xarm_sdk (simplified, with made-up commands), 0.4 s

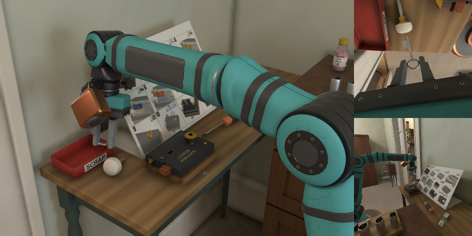R 704 294 135, -18 15 -97, -67 -74 0, 29. Base. Camera -200 497 725, 79 -35 -50, -40 -92 1
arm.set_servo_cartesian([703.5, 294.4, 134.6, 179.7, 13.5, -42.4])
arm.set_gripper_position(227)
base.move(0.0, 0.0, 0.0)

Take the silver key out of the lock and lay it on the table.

arm.set_servo_cartesian([709.1, 315.3, 64.0, 180.1, -3.2, -12.7])
arm.set_gripper_position(0)
base.move(0.0, -0.2, 0.0)
